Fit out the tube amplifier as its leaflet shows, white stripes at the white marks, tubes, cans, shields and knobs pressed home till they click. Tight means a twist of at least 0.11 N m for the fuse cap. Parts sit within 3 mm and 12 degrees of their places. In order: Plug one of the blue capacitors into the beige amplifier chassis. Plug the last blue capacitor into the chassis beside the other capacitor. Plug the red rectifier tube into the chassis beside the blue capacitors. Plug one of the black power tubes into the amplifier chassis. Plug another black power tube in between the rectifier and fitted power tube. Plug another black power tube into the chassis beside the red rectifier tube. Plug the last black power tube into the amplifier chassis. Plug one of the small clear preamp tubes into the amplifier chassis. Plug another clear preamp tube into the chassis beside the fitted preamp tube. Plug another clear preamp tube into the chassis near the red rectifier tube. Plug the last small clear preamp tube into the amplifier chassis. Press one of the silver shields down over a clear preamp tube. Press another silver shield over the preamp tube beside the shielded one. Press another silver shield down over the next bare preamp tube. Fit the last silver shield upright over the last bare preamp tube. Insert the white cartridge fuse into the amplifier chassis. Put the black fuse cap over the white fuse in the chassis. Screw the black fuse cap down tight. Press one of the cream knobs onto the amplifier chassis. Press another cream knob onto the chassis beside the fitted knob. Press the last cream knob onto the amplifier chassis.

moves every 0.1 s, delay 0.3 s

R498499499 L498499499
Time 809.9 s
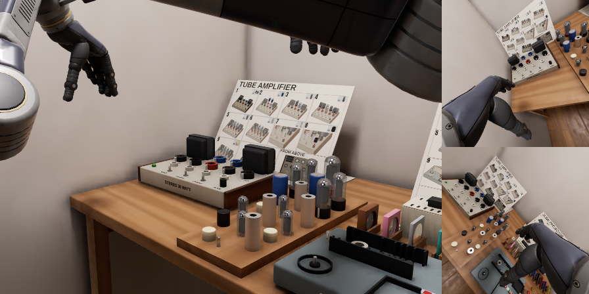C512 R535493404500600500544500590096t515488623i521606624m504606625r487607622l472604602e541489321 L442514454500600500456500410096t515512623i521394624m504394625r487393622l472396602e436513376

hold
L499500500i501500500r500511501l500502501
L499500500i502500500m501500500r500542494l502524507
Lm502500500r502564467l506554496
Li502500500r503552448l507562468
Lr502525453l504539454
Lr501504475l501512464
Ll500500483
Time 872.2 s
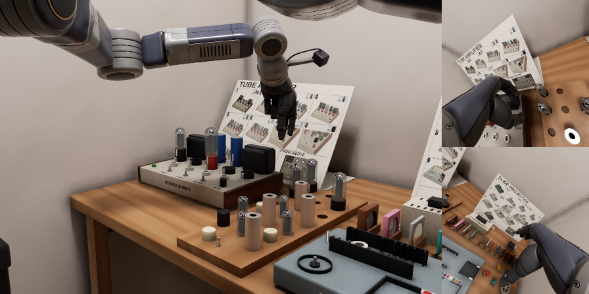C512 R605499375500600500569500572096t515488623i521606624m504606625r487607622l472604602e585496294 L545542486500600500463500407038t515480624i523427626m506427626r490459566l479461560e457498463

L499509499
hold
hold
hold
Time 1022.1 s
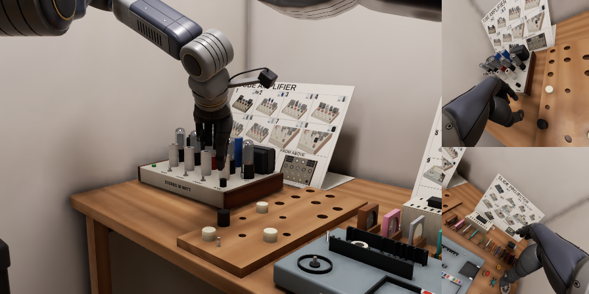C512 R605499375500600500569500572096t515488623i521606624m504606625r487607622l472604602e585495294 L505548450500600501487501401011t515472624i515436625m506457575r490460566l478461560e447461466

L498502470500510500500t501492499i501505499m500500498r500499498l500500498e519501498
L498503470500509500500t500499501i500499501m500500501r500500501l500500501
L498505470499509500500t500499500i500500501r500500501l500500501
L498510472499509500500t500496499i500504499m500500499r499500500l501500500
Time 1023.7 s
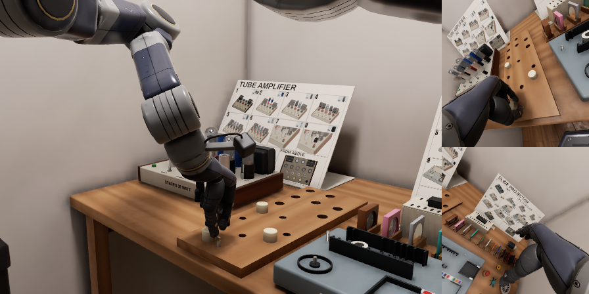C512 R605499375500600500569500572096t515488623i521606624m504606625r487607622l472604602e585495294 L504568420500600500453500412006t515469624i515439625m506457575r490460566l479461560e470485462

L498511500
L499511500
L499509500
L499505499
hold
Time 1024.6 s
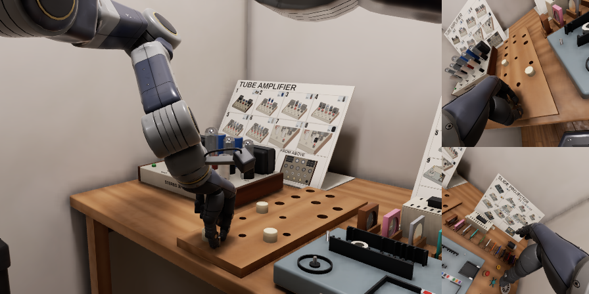C512 R605499375500600500569500572096t515488623i521606624m504606625r487607622l472604602e585495294 L504573419500600500453500412006t515469624i515439625m506457575r490460566l479461560e470489461

Lt500496500i500504500
Li500504500
Lt500496500i500504500
Lt499500500i500502500
Lt500496498i501504498m500500499r500500499l500500499
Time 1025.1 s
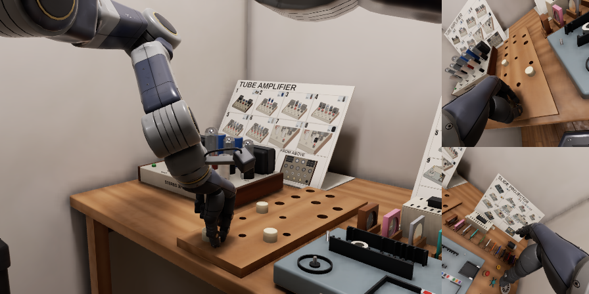C512 R605499375500600500569500572096t515488623i521606624m504606625r487607622l472604602e585495294 L504573420500600500453500412000t515464624i516443625m506457575r490460566l479461560e470489461

Lt501492497i502508497m500500497r500500497l501500497
Li501507497
Lm500500497r500500497
Li501507498m500500497r500500497l501500497e486513503
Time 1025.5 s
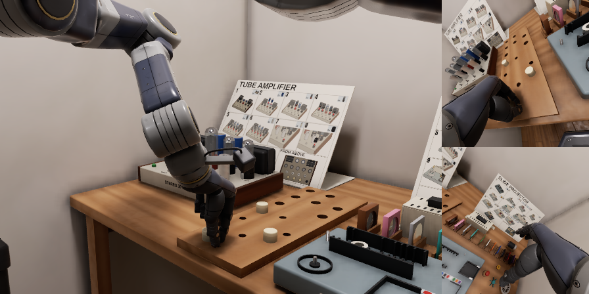C512 R605499375500600500569500572096t515488623i521606624m504606625r487607622l472604602e585495294 L504573420500600500453500412000t515463624i516445625m506457574r490460566l479461559e470489461

Lm500500497r500500497e470530504
Lm500500497r500500497e465535502
Lm500500497r500500497l500500498e465535498
Le465535494
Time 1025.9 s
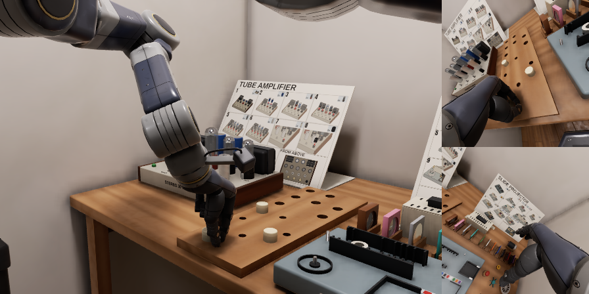C512 R605499375500600500569500572096t515488623i521606624m504606625r487607622l472604602e585495294 L504573419500600500453500412000t515462624i516445625m506456570r490460562l479461556e463495462

Lm500500497r500499497l500499498e467534490
Le468534486
L499500500m500500497l500499499e469533483
Le470531480
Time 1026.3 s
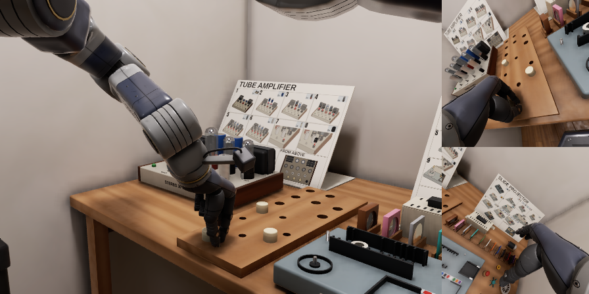C512 R605499375500600500569500572096t515488623i521606624m504606625r487607622l472604602e585495294 L504573420500600500453500412000t515462624i517445625m506456567r491460559l479461553e448511460

Lm500499498r499499499l500499499e472530476
Le474528473
Le476527471
Lt502493498r500498499l500499499e478525469
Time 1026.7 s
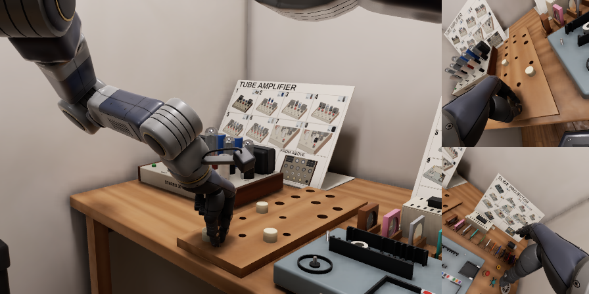C512 R605499375500600500569500572096t515488623i521606624m504606625r487607622l472604602e585495294 L504573420500600500453500412000t515462624i517445625m507456564r491459557l479460552e435525451

Le481523468
Le483520466
Le486517469
L499499500
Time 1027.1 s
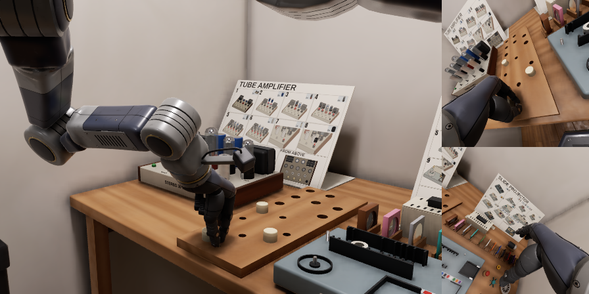C512 R605499375500600500569500572096t515488623i521606624m504606625r487607622l472604602e585495294 L504573420500600500453500412000t516462624i517445625m507455563r490458556l478458551e425536437

L499497500
L499492500
L499487500e503504494
L499480501e505506492
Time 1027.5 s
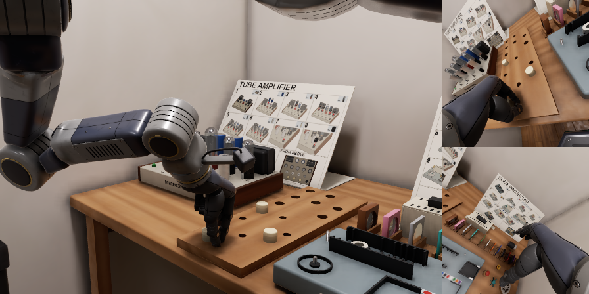C512 R605499375500600500569500572096t515488623i521606624m504606625r487607622l472604602e585495294 L504573420500600500453500412000t516462624i517445625m507455563r490457556l478458551e422540429

L499474505500502500500e505505494
L499471515500507500500
L500472526500512500500
L500479535500515500500
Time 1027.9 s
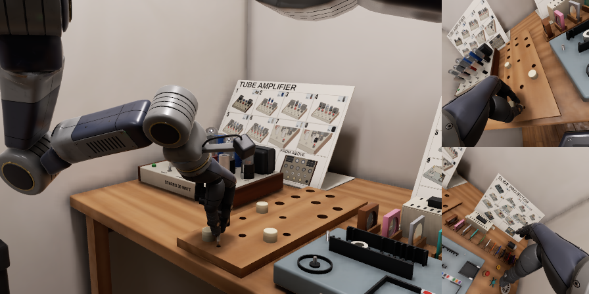C512 R605499375500600500569500573096t515488623i521606624m504606625r487607622l472604602e585495294 L504566420500600500453500412000t516462624i517445625m507455563r490457556l478458551e424542426

L500487539500517500500
L500493539500517499500
L500496537500517499500
L500498536500517499500
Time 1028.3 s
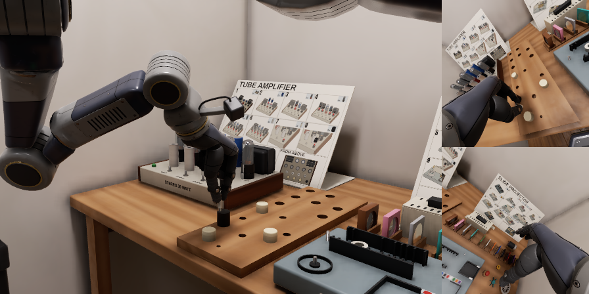C512 R605499375500600500569500572096t515488623i521606624m504606625r487607622l472604602e585495294 L504556433499600500437499422000t516462624i517445625m507455563r490457556l478458551e418537432

L500499536500517499500
L500500536500517500500
L500500537500517500500
L500500539500517499500
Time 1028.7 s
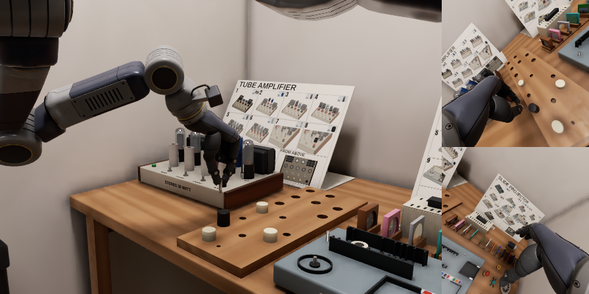C512 R605499375500600500569500572096t515488623i521606624m504606625r487607622l472604602e585495294 L505554450500600500419500442000t516462624i517445625m507455563r490457556l478458551e408528438

L501500540500516499500
L501501538500514499500
L500502533501512499500e506487513
L500504523501508499500e505492509
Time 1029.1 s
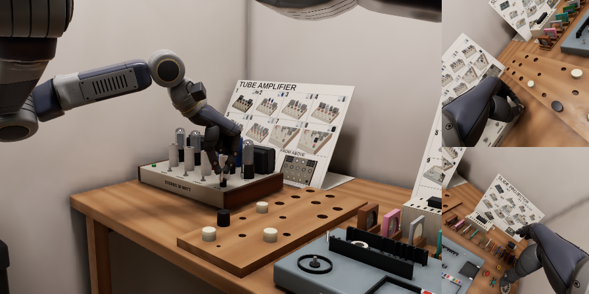C512 R605499375500600500569500572096t515488623i521606624m504606625r487607622l472604602e585495294 L505554467499600500406499465000t516462624i517445625m507455563r490457556l478458551e407519445

L500506512500504500500
L499504504
hold
L499500499501500499500
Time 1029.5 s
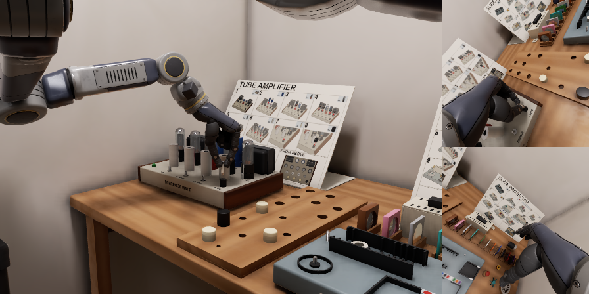C512 R605499375500600500569500573096t515488623i521606624m504606625r487607622l472604602e585495294 L506556480500600500402500480000t516462624i517445625m507455563r490457556l478458551e409515449

hold
hold
hold
hold
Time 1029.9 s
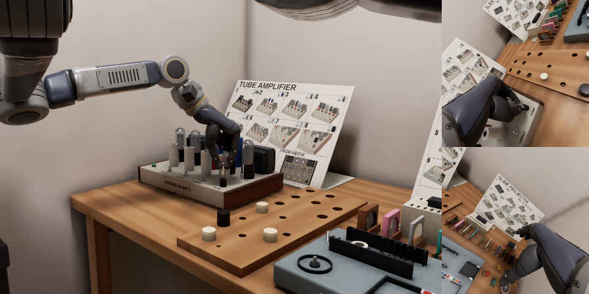C512 R605499375500600500569500572096t515488623i521606624m504606625r487607622l472604602e585495294 L506557481501600500402501480000t516462624i517445625m507455563r490457556l478458551e409516449

hold
L500499498
hold
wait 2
L498500499503500496500
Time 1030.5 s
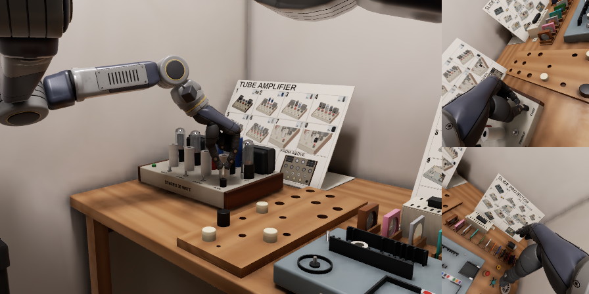C512 R605499375500600500569500572096t515488623i521606624m504606625r487607622l472604602e585495294 L506557480501600500402501480000t516462624i517445625m507455563r490457556l478458551e409516449

L497500499505500493500
L497501499504500495500
hold
L499502499
L500502500
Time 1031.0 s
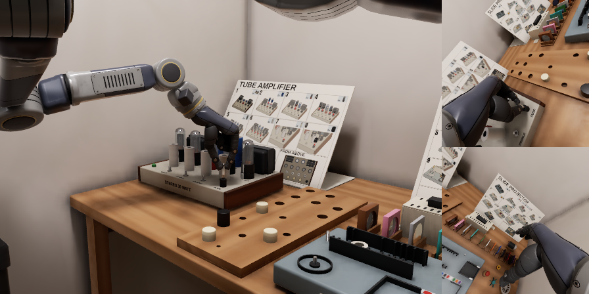C512 R605499375500600500569500573096t515488623i521606624m504606625r487607622l472604602e585495294 L506557480507600505402508481000t516462624i517445625m507455563r490457556l478458551e406519444

L499503500
L499503499
L499502499
hold
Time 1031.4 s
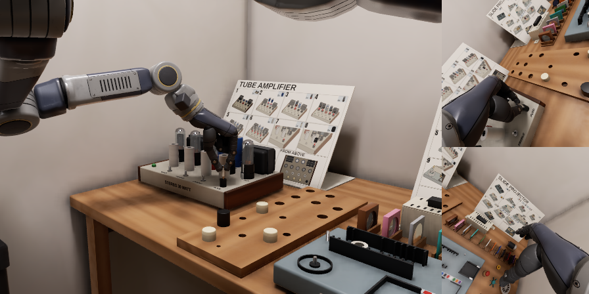C512 R605499375500600500569500572096t515488623i521606624m504606625r487607622l472604602e585495294 L506558480507600505402508481000t516462624i517445625m507455563r490457556l478458551e406520444

hold
L499503500
L499506500
L499507499
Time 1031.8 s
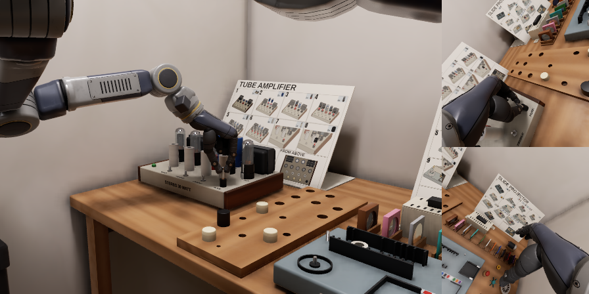C512 R605499375500600500569500572096t515488623i521606624m504606625r487607622l472604602e585495294 L506559480507600505402508481000t516462624i517445625m507455563r490457556l478458551e406520444

L499506499
L499504499
L500501499
hold
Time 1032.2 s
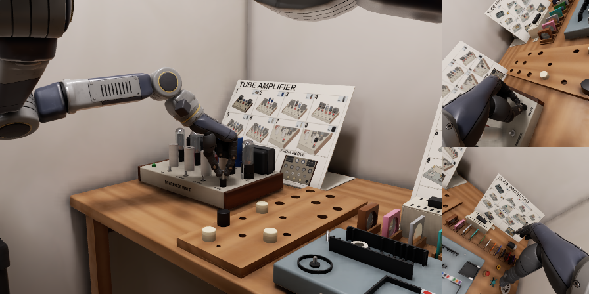C512 R605499375500600500569500572096t515488623i521606624m504606625r487607622l472604602e585495294 L506561480507600506402508481000t516462624i517445625m507455563r490457556l478458551e406521443

hold
Lt501495499i500506498
Lt500498499i500502499
Lt500501500i500499500
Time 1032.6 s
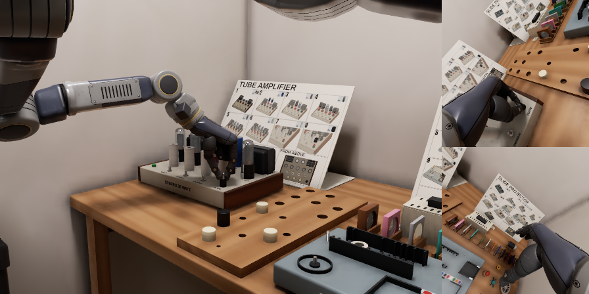C512 R605499375500600500569500572096t515488623i521606624m504606625r487607622l472604602e585495294 L506562480507600505402508481000t516462624i517445625m507455563r490457556l478458551e406522442

Lt500502500i500498500
Lt500503500i500497500
Lt500504500i500496500
Li500495500m500500501r500500501l500500501
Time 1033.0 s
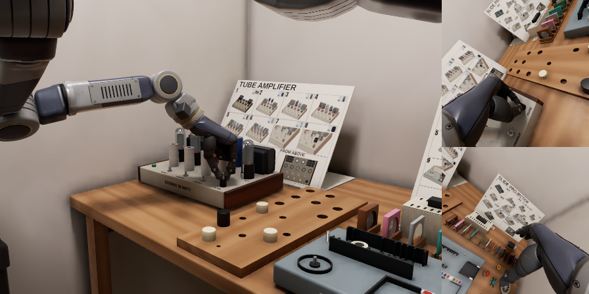C512 R605499375500600500569500572096t515488623i521606624m504606625r487607622l472604602e585495294 L506562480507600505402508481000t516463624i517444625m507455563r490457556l478458551e406522442

Li499496500m500500504r500502504l500502504
L499499499m500501504r500501503l500501503
L499494500497500504500m500501508r500502506l501502505
L500489499495500507500t499501500l500500503
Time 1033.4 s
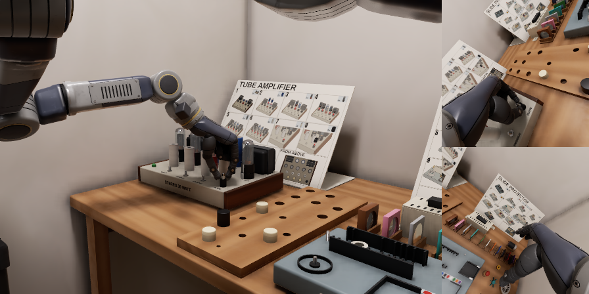C512 R605499375500600500569500572096t515488623i521606624m504606625r487607622l472604602e585495294 L506562480507600505402508481005t516467624i517440625m507455563r490457556l478458551e406522442

L501488494496499505500m500499504r500500504l500500503
L500490488498498502500m500500502r500500502l500500502e499493504
L499494486500497500500m500500502r500500502e497497500
L499497488501497500500r500500502
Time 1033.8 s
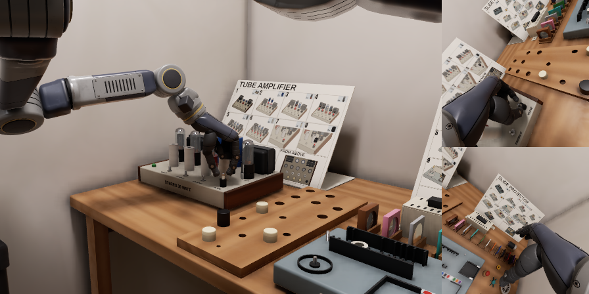C512 R605499375500600500569500572096t515488623i521606624m504606625r487607622l472604602e585495294 L506559480501600501402501480006t515468624i516438625m507457571r490460563l478460556e409518447

L500499493r500500502l501500501
hold
hold
Ll500501501
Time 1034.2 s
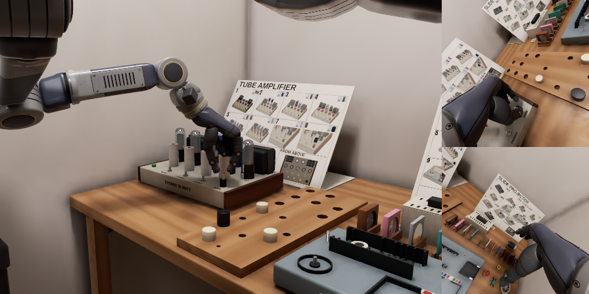C512 R605499375500600500569500572096t515488623i521606624m504606625r487607622l472604602e585495294 L506557475500600501403500476006t515468624i516438625m507456573r490459565l478460558e407517446

L499499499
Lt500505502i500493502m499500505
Lt500518503i499480503m499496522
Lt500532502i505466501m498477543
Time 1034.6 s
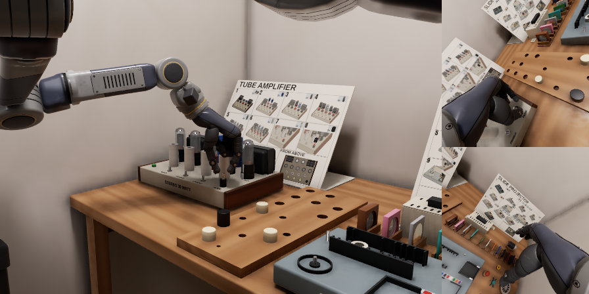C512 R605499375500600500569500572096t515488623i521606624m504606625r487607622l472604602e585495294 L506557475500600500403500476006t515468624i516438625m507456574r490459566l479461559e407517447

Lt500537498i506467498m499447545
Lt500528496i506476496m500447529
Li505488497m502459509
Lm502481500
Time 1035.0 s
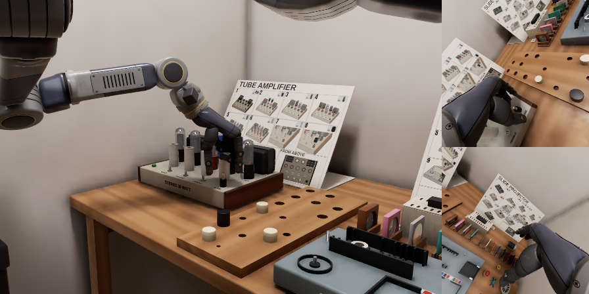C512 R605499375500600500569500572096t515488623i521606624m504606625r487607622l472604602e585495294 L506557475500600501403500476061t515497627i519406627m504436616r490459566l479461559e407517446

hold
L499500498t500497501i500504501m501505500
L499500493500498500500t500489501i500512501m500512500
L499499487500496500500i500512501m500512500
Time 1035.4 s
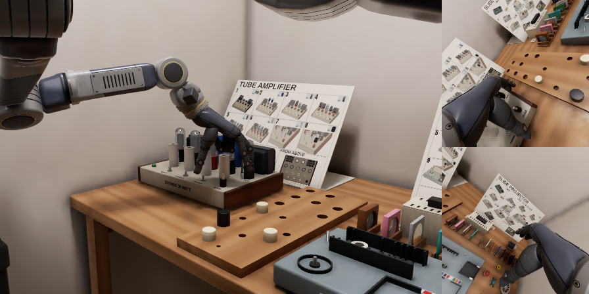C512 R605499375500600500569500572096t515488623i521606624m504606625r487607622l472604602e585495294 L506557475500600501403500476096t515512623i524394624m506395625r490459566l479461559e407517447

L499499482500495500500t500487500i500511500m500512500
L500499480500495500500t500489500i500510500m500512500
L500499480500494500500t500487500i500511500m500512500
L499499480500493500500t500487500i500511500m500512500
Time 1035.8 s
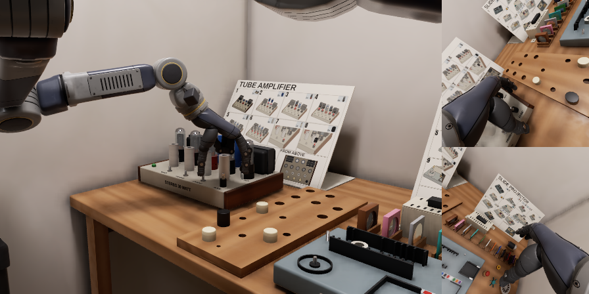C512 R605499375500600500569500572096t515488623i521606624m504606625r487607622l472604602e585495294 L506557470500600500404500472078t515500624i524408626m506408625r490459566l479461559e406519444

L499500480500494500500t500489500i500511500m500512500
L500500480500494500500t500490500i500511500m500505500
L500500480500494500500t500498500i500505500m500505500
L499500480500494500500t500498500i500504500
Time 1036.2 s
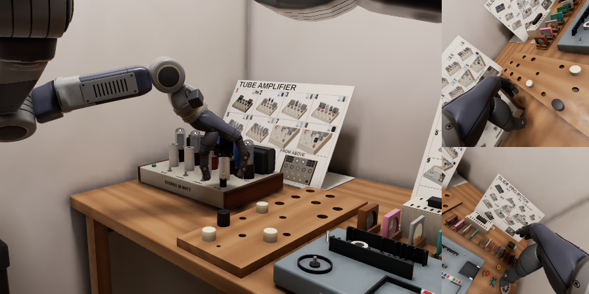C512 R605499375500600500569500572096t515488623i521606624m504606625r487607622l472604602e585495294 L506557461500600501407500463048t515485624i523421626m506423625r490459566l479461559e406523441

L499501480500494500500t500501500m500501500
L500502480500495500500t501496499i500504499m500502499r500500499
L500504481500495500500t500497500i500501500m500501500r500501500
L499506482499495500500t500497500i500501500m500502500e503507493
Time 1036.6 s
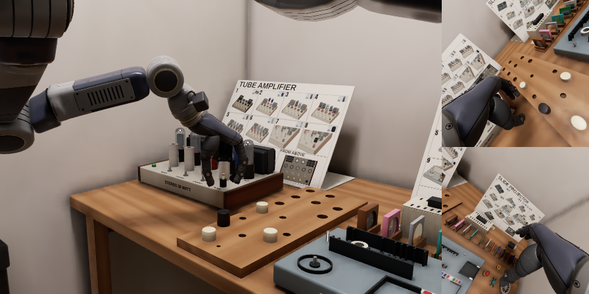C512 R605499375500600500569500572096t515488623i521606624m504606625r487607622l472604602e585495294 L506557452500600501411501454039t515481624i523428626m506428625r490459566l479461559e407528437

L499510484499497500500t500493499i500503499m500504499r500500498l500499498
L499514488500498500500t500499500i500499500m500499500r499500500l501500500
L499514493m500499500r500500501
L499513497l500500501
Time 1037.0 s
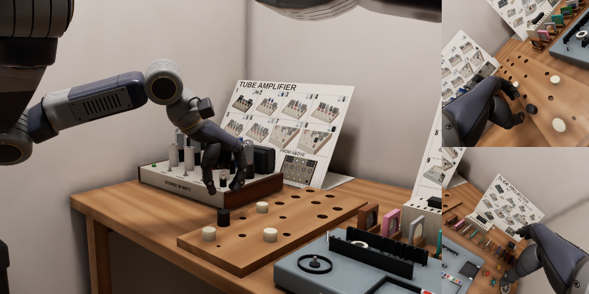C512 R605499375500600500569500572096t515488623i521606624m504606625r487607622l472604602e585495294 L506560445500600500415500448032t515477624i523430625m506430625r490460566l479461559e408531433

L499508499
Lt500501500
hold
hold
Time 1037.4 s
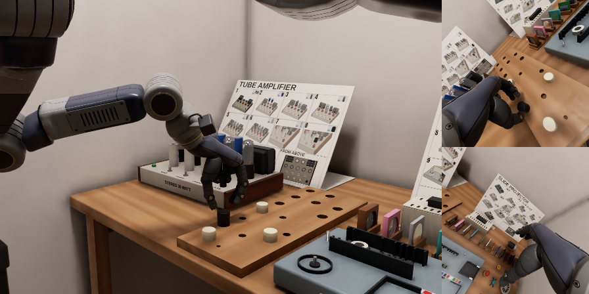C512 R605499375500600500569500572096t515488623i521606624m504606625r487607622l472604602e585495294 L506566443500600500415500447034t515477624i524429626m506429625r490460566l479461559e407533430

hold
hold
L499499501
L499499501500499500500
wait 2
L499506499
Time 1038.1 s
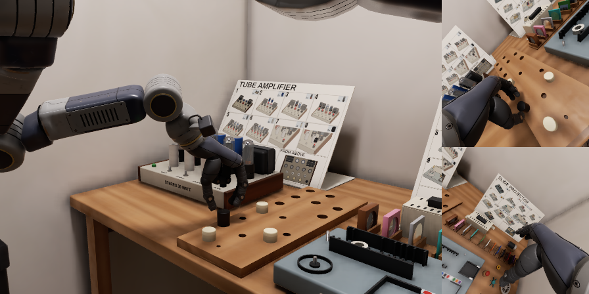C512 R605499375500600500569500572096t515488623i521606624m504606625r487607622l472604602e585495294 L506566443500600500415500447034t515478624i524429626m506429625r490460566l478461559e407533430

L499512499
L499513499
L499510499
L499505500
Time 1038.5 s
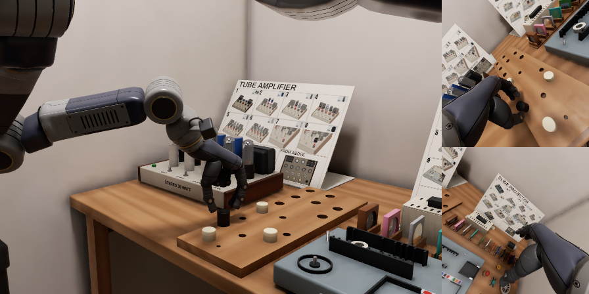C512 R605499375500600500569500572096t515488623i521606624m504606625r487607622l472604602e585495294 L506568443500600500416500446034t515478624i524429626m506429625r490460566l478461559e406533429

hold
hold
Lt500496500i500505500m500504500
hold
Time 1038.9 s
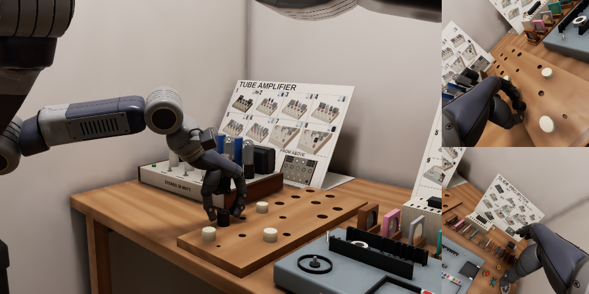C512 R605499375500600500569500572096t515488623i521606624m504606625r487607622l472604602e585495294 L506571443500600500416500446034t515478624i524429626m506429625r490460566l478461559e406533428

Lt500496500i500506500m500505500
Lt500496500i500506500m500505500
Li500506500m500505500
Lt500497500i500506500m500505500
Lt500501500i500501499m500505500
